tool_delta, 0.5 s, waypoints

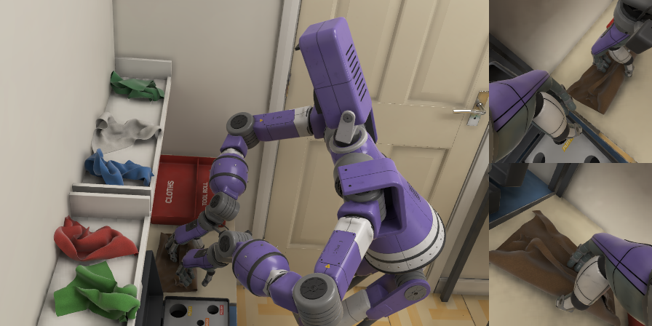R -58 1287 1243, 0 100 0, -100 0 -7, 54, tips 15 12 124, 21 81 125, 4 82 125, -13 82 121. L -15 1201 1080, 0 100 0, 92 0 -40, 25, tips 15 -27 125, 21 -67 125, 4 -67 125, -12 -67 121. Base. Camera 1305, 6 59 80, 100 -9 0

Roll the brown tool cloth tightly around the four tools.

R494504469500501497486t500506500i500493500m500491500r500491500 L500500500500500500501t500500500i500500500m500500500r499500500 B500500500
